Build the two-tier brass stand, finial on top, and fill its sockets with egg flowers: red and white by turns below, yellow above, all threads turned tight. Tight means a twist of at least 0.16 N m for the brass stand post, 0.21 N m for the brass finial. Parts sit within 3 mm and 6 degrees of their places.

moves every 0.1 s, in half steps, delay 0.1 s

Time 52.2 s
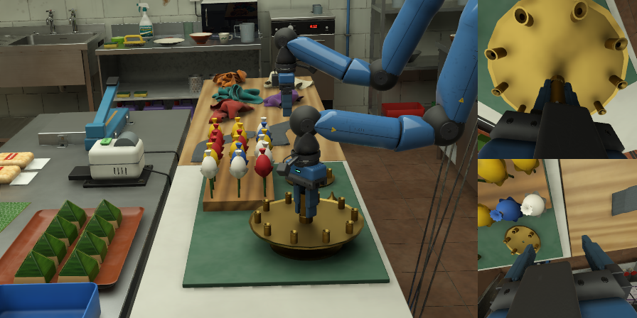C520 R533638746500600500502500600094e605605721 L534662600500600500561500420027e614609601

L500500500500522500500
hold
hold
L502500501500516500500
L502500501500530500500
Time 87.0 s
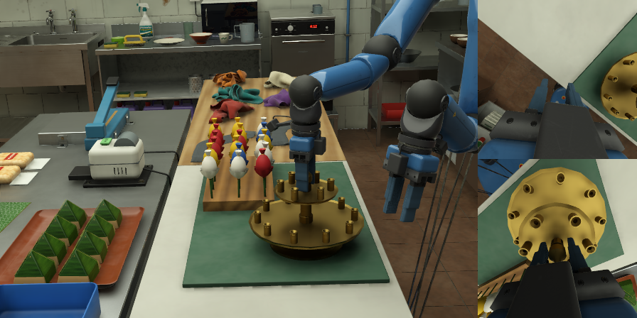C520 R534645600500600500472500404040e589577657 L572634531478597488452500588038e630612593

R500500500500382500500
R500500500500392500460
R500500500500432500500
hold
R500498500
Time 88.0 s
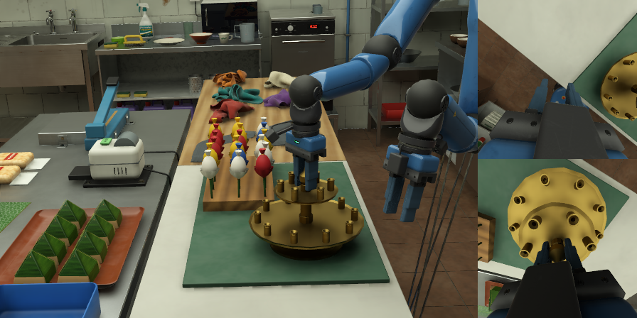C520 R534645600500600500555500416029e589577657 L572634531478597488452500588038e630612593

R500500500500550500500
R500500500500594500500
R500500500500614500500
R500500500500618500500
R500500500500618500500
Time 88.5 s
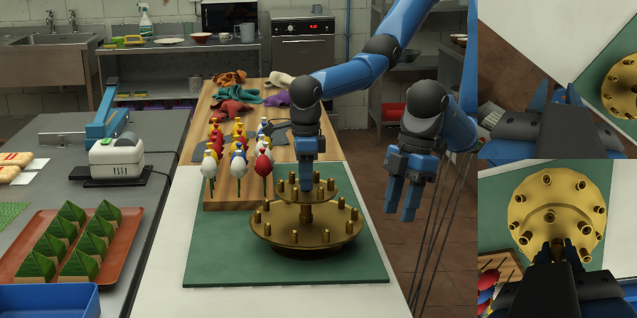C520 R534645600500600500487500401029e589577657 L572634531478597488452500588038e630612593

R500500500500618500500
R500500500500618500500
R500500500500618500500
R500500500500618500500
R500500500500618500500
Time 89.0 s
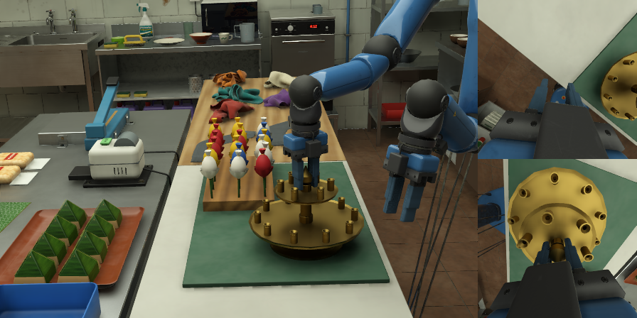C520 R534645600500600500405500468029e589577657 L572634531478597488452500588038e630612593

R500500500500618500500
R498500499500618500500
R498500499500618500500
R498500499500618500500
R498500499500618500500
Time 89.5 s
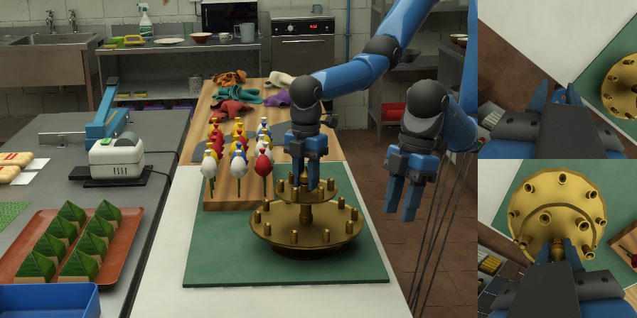C520 R534645600500600500430500572029e589577657 L572634531478597488452500588038e630612593

R498500499500618500500
R498500499500618500500
R498500499500618500500
R498500499500616500500
R498500499500618500500
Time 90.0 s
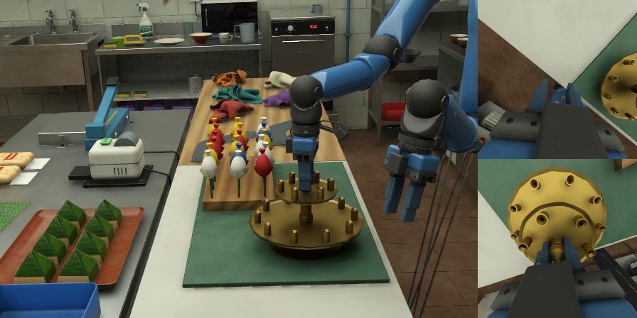C520 R534645600500600500545500590029e589577657 L572634531478597488452500588038e630612593

R497500501500618500500
R497500501500618500500
R499500502500618500500
R499500502500618500500
R499500502500618500500
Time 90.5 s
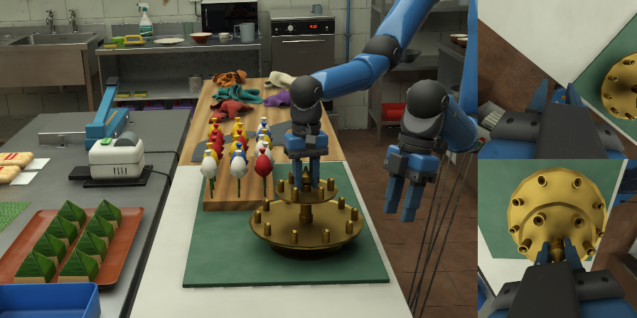C520 R534645600500600500600500510029e589577657 L572634531478597488452500588038e630612593

R500500500500608500511
R500500500500568500500
R500500500500524500500
hold
hold
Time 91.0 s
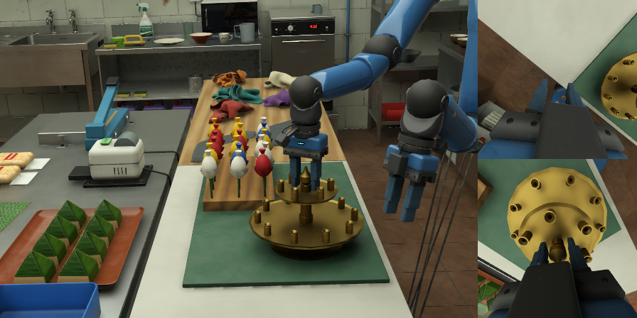C520 R534645600500600500585500448040e589577657 L572634531478597488452500588038e630612593

hold
R502498501500450500500
R502498501500402500500
R500500500500386500500
R500500500500384500500
R499500502500384500500
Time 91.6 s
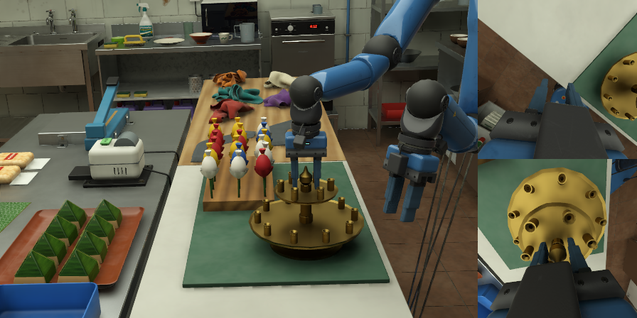C520 R534645600500600500600500504040e589577657 L572634531478597488452500588038e630612593

R499500502500384500500
R500498500500384500500
R500498500500384500500
R502500501501384498500
R500500500501384498500
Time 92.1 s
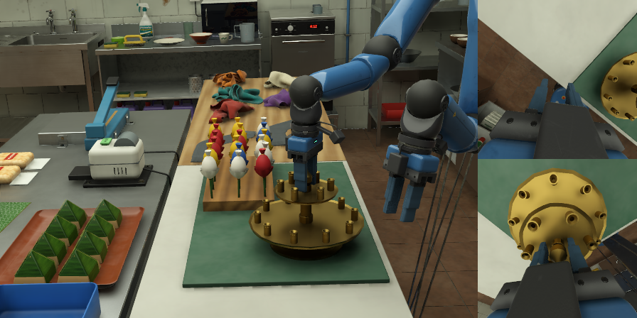C520 R534645600500600500541500591040e589577657 L572634531478597488452500588038e630612593

R500498500500384500500
R500500500500384500500
R502500501500386500500
R500498500500384500500
R502500501500384500500
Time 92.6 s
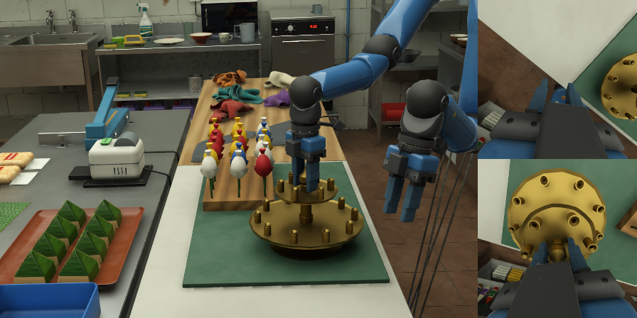C520 R534645600500600500437500578040e589577657 L572634531478597488452500588038e630612593

R500500500500384500500
R500500500500384500500
R500498500500384500500
R500500500500384500500
R500500500500392500460
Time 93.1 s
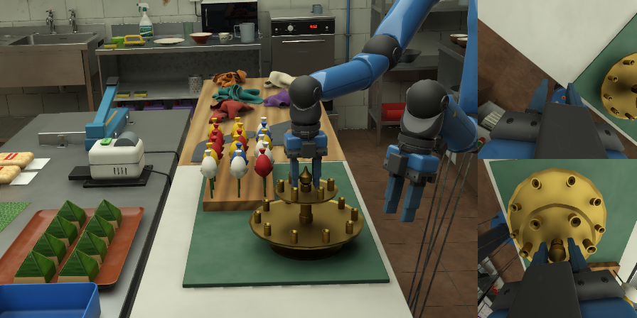C520 R534645600500600500402500479040e589577657 L572634531478597488452500588038e630612593

R500498500500434500500
R502500501500478500500
hold
hold
hold
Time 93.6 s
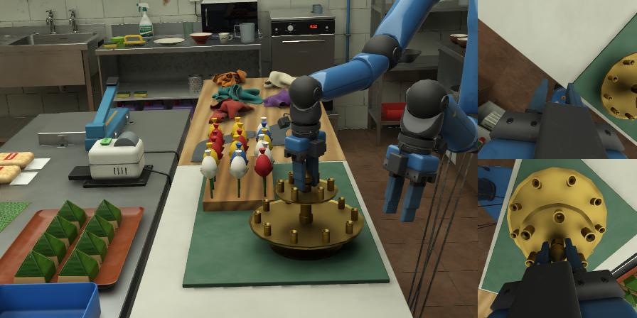C520 R534645600500600500426500433029e589577657 L572634531478597488452500588038e630612593

R500498500500508500500
R500498500500546500500
R500498500500588500500
R500498500500608500500
R500498500500610500500
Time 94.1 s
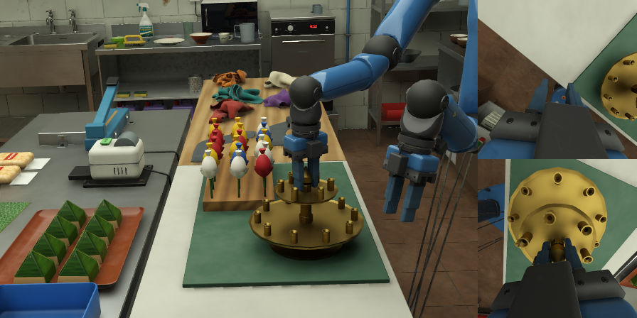C520 R534645600500600500407500462029e589577657 L572634531478597488452500588038e630612593

R500498500500610500500
R500498500500610500500
R500498500500610500500
R500498500500610500500
R500498500500612500500
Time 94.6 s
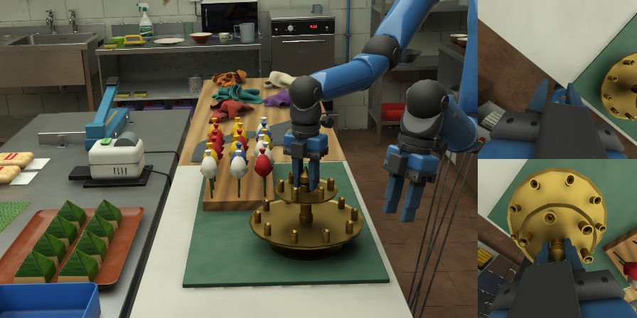C520 R534645600500600500421500562029e589577657 L572634531478597488452500588038e630612593

R500498500500612500500
R500500500500612500500
R500500500500612500500
R502500501500612500500
R500500500500612500500
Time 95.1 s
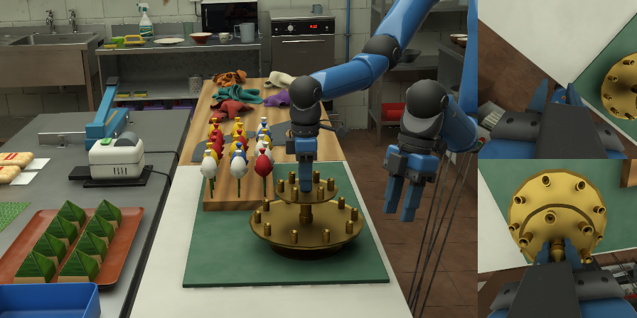C520 R534645600500600500514500599029e589577657 L572634531478597488452500588038e630612593

R500500500500612500500
R500500500500612500500
R501500498500612500500
R500500500500612500500
R500500500500612500500
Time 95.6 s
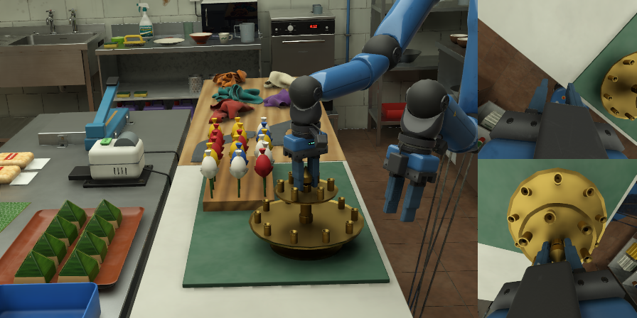C520 R534645600500600500593500538029e589577657 L572634531478597488452500588038e630612593

R500500500500606500500
R500500500499578502500
R500500500500548500500
R500500500500532500500
R500500500500528500500
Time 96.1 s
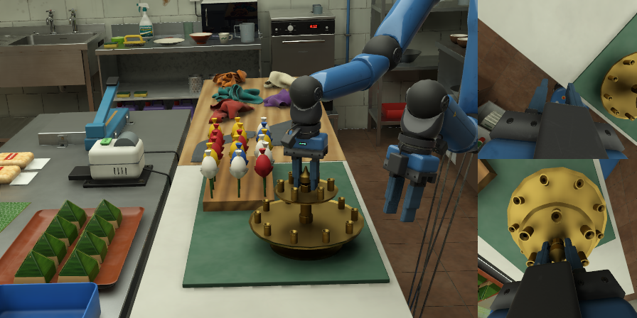C520 R534645600500600500592500460029e589577657 L572634531478597488452500588038e630612593

R500500500500518500500
hold
hold
R499500502500500500511
hold
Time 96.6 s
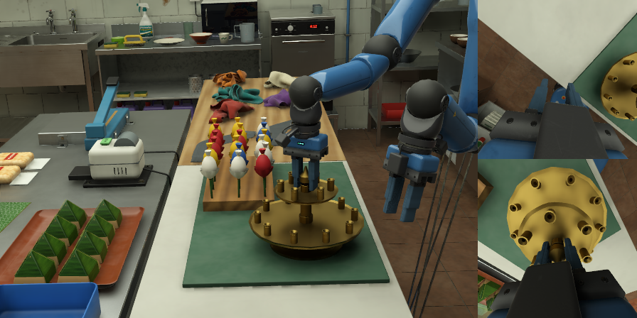C520 R534645600500600500586500448029e589577657 L572634531478597488452500588038e630612593

hold
hold
hold
hold
R503500499500456500500
R503500499500412500500
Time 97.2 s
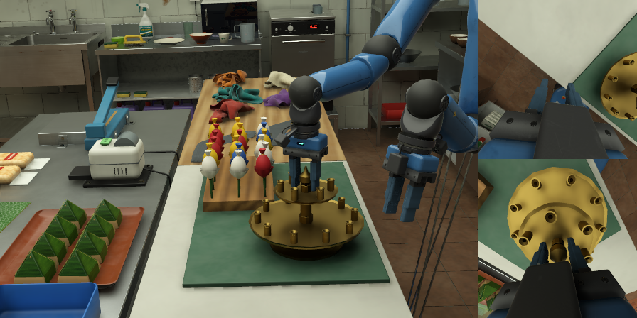C520 R534645600500600500588500452040e589577657 L572634531478597488452500588038e630612593

R500500500500398500500
R499498502500404500500
R500498500500440500500
R500500500
R500500500500498500500
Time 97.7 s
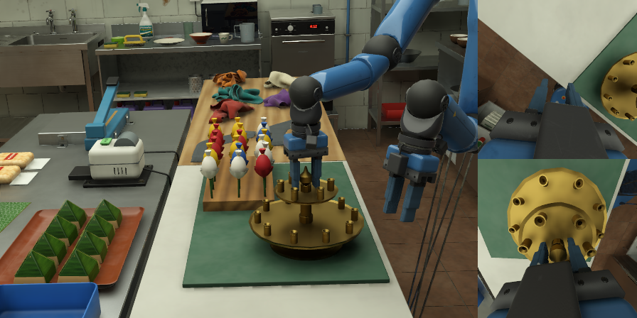C520 R534645600500600500597500524040e589577657 L572634531478597488452500588038e630612593

R500500500500500500460
hold
hold
hold
hold
hold
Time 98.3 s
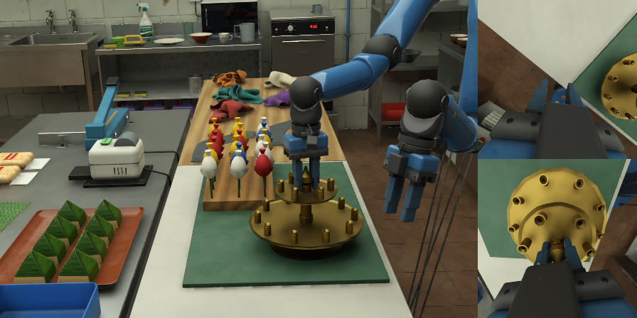C520 R534645600500600500597500524029e589577657 L572634531478597488452500588038e630612593

R499498502500506500500
R499498502500532500500
R500498500500562500500
R500498500500574500500
R500498500500574500500
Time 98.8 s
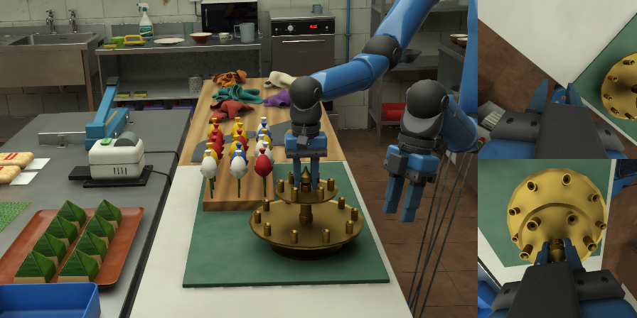C520 R534645600500600500600500494030e589577657 L572634531478597488452500588038e630612593

R498500499500558500500
R500500500500538500500
R500500500500530500500
R500500500500526500500
R500500500500518500500
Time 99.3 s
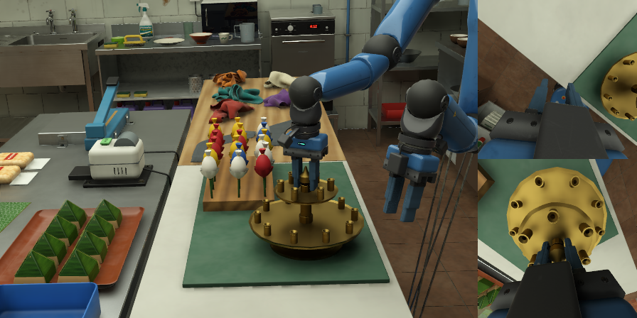C520 R534645600500600500588500453030e589577657 L572634531478597488452500588038e630612593

hold
hold
R499500502500500500511
hold
hold
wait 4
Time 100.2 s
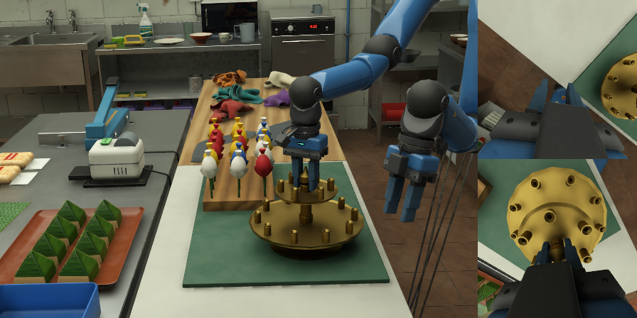C520 R534645600500600500586500448029e589577657 L572634531478597488452500588038e630612593

hold
hold
hold
R502472501
R499444504500498500515
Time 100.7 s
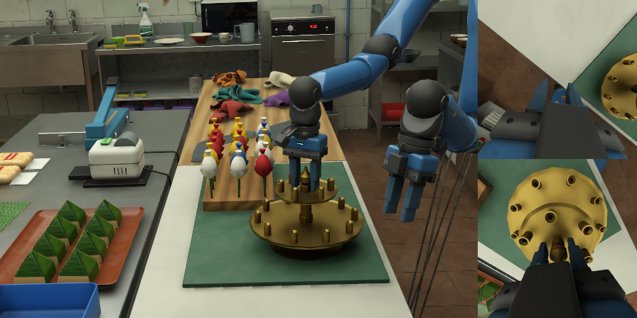C520 R534645600500600500586500448040e589577657 L572634531478597488452500588038e630612593

R492426521500494500500
R484418543502490501500
R473438569504484500500
R465466591505478498500
R459490600505474498500
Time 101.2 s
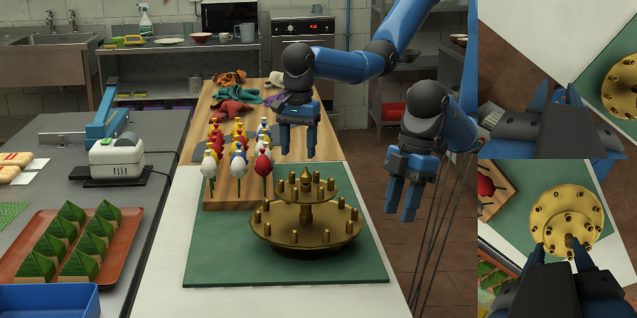C520 R529627611500600502590501457055e588581662 L572634531478597488452500588038e630612593

R459504602507474498500
R459510602506476500500
R459510602506474500500
R459510602506470500500
R459508600506468500500
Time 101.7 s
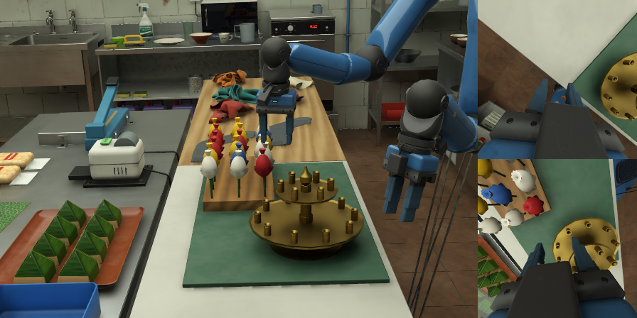C520 R518628640499600507598502481055e585586675 L572634531478597488452500588038e630612593

R457510601509464499500
R457510601511460500500
R456510599510456502500
R453510600509452504500
R453508600509448504500
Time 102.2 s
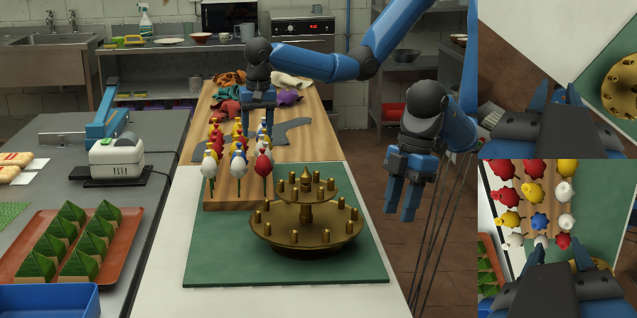C520 R506631667495599513598502519055e582589686 L572634531478597488452500588038e630612593

R452508597511444504500
R450508597513440505500
R450510597512436507500
R448510596512432509500
R446508595511428511500
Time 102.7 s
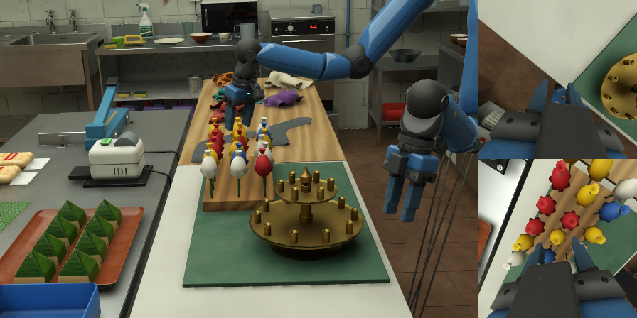C520 R492634694482597517572502569055e580590697 L572634531478597488452500588038e630612593

R445508593509424514500
R447508589509422516500
R450506579507428516500
R457504567504438512500
R470506544503458510500
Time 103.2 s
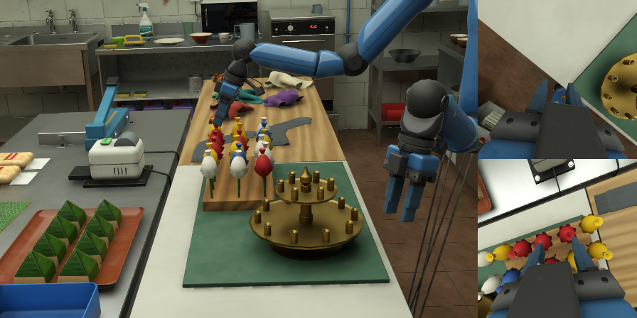C520 R477636718462592504511500599055e580590711 L572634531478597488452500588038e630612593

R483508521502476507500
R495506507
R500500500499498502500
R501498498
hold
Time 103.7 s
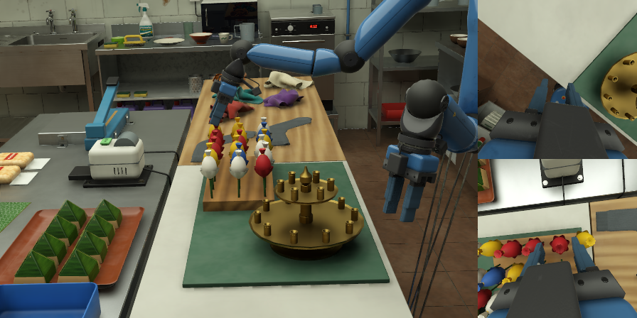C520 R474638723458591498495500600055e578589716 L572634531478597488452500588038e630612593

R500504500
R500522500
R503542499
R503558499
R502564501
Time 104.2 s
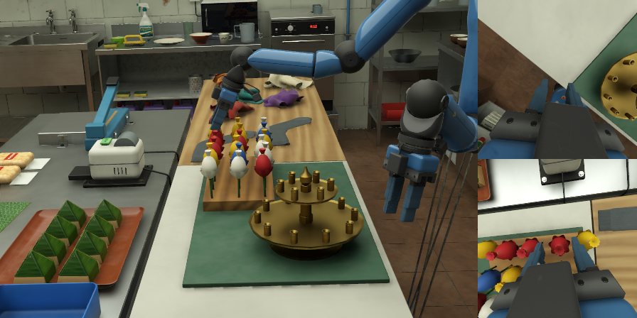C520 R474644723458591498495500600055e579589716 L572634531478597488452500588038e630612593

R502556501
R500540500500500500487
R500522500
R500508500
hold
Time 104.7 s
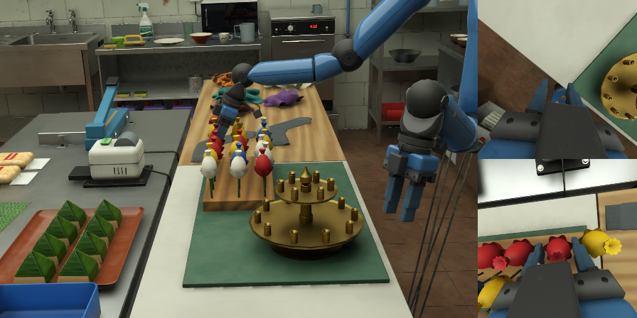C520 R474656723458591498495500600055e577588716 L572634531478597488452500588038e630612593

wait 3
R500498500500500500494
hold
hold
R504472501
R504444501
R507418498
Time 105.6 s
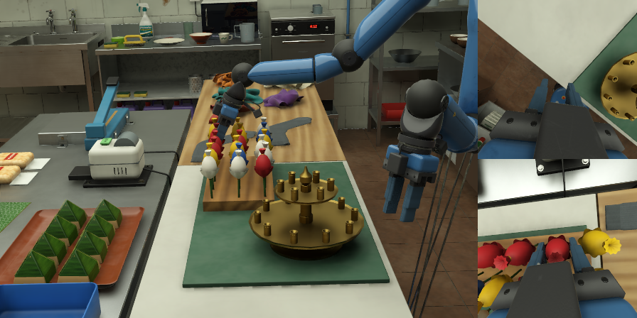C520 R475654723458591498495500600047e578589716 L572634531478597488452500588038e630612593

R510402495
R513396483499498497500
R516398470
R519406451500498500500
R522416436499496502500
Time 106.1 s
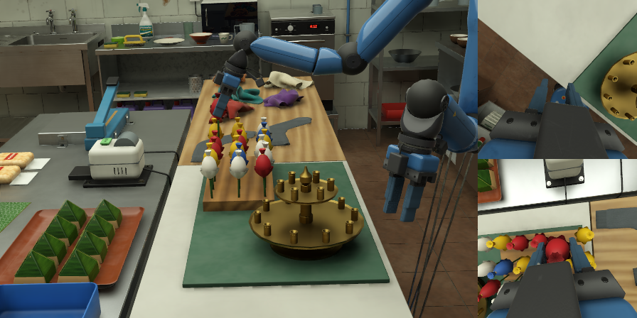C520 R478625719458591497494500600047e580591713 L572634531478597488452500588038e630612593

R528432421499496502500
R531450409497496501500
R532466401497494501500
R531478396499494504500
R532488394499494504500
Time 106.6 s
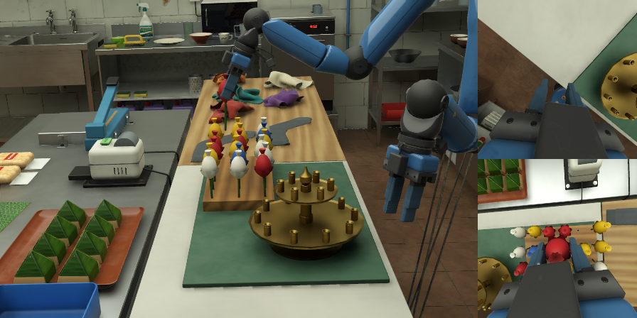C520 R485611698457590495490501600047e583593706 L572634531478597488452500588038e630612593

R532494394497494503500
R532494394497492501500
R531496396499490502500
R532496394499488502500
R532498394500488500500
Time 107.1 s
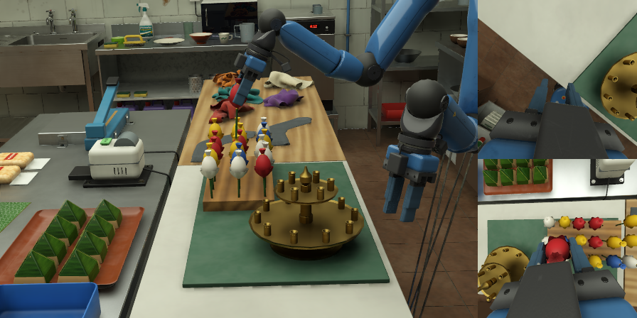C520 R495609666455589490482502598047e589595692 L572634531478597488452500588038e630612593

R532498394500486500500
R532498394498484499500
R532500394499482497500
R531500396501480498500
R531502396501480498500
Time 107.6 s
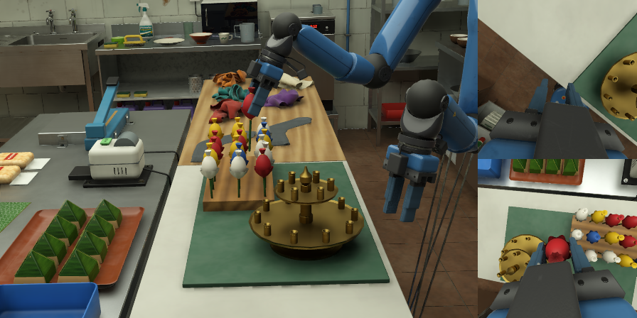C520 R503609640457589485470502595047e590594683 L572634531478597488452500588038e630612593

R534502395501478496500
R534502395503476497500
R534504395503474497500
R534506395504472495500
R534506395504472495500
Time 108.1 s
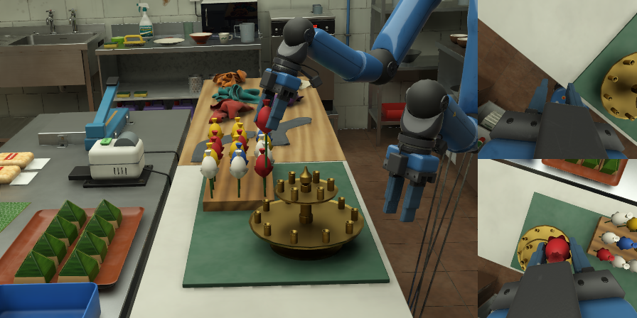C520 R512610611463591479450500587047e590587670 L572634531478597488452500588038e630612593

R533506397506470496500
R533508397506468496500
R532522401506470496500
R528538410505472498500
R519560432502478501500
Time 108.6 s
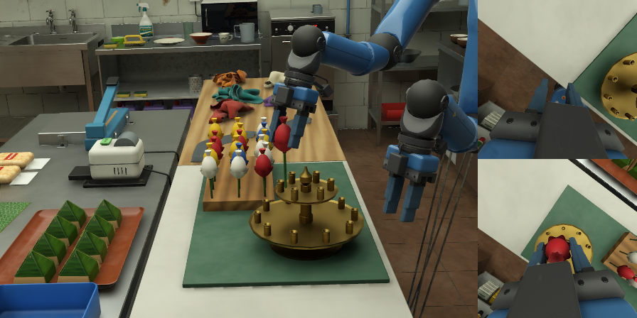C520 R520614582474593476428498569047e589574654 L572634531478597488452500588038e630612593

R511572459497486501500
R505564481497494503500
R501546496497498503500
R499526502
R499510504
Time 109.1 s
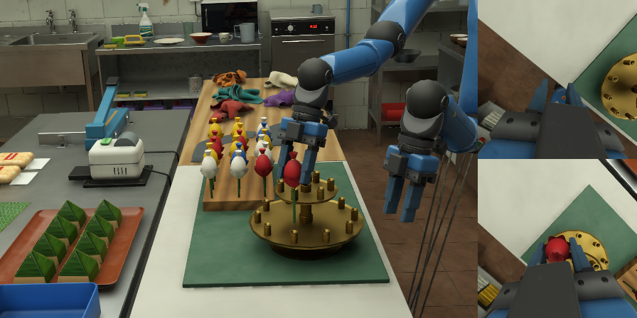C520 R524630571476593473420497560047e589567648 L572634531478597488452500588038e630612593

hold
hold
R500500500
hold
hold
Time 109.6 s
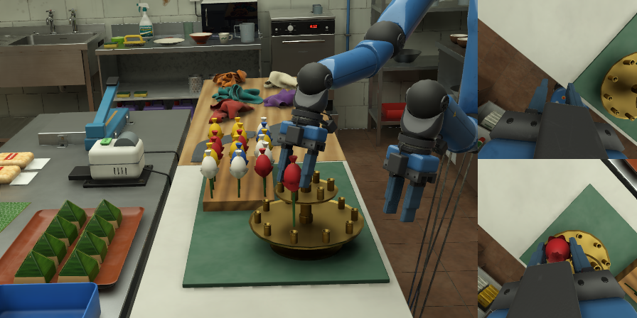C520 R524631571476593472420497560047e589567649 L572634531478597488452500588038e630612593

R500502500497500501500
R500508500496500500500
R501518503496500500500
R502522501
R500526500
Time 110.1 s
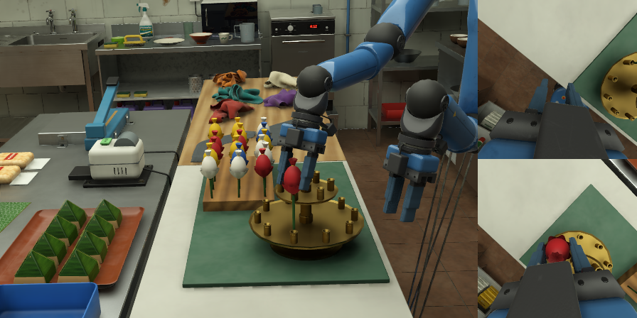C520 R524634571476592470420499560047e589568650 L572634531478597488452500588038e630612593

R498528499
R500526500
R500518500
R500508500
hold
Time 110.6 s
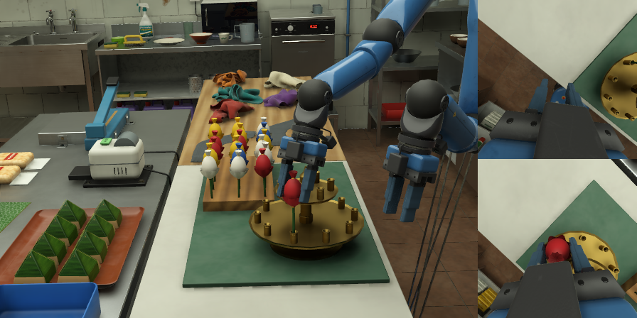C520 R524641571476592470420499560047e587565648 L572634531478597488452500588038e630612593

hold
R500498500500500500510
R500500500500500500507
hold
hold
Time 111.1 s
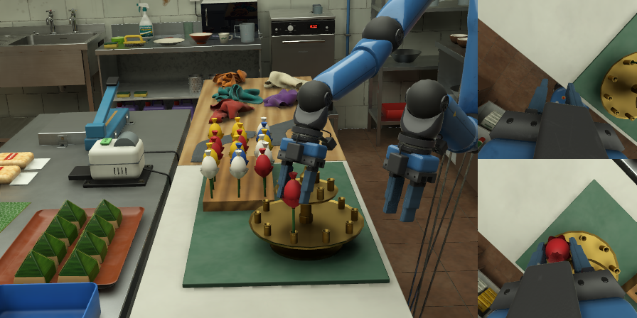C520 R524641571476592470420499560052e587564648 L572634531478597488452500588038e630612593

hold
hold
R502494501
R501474503
R500450506
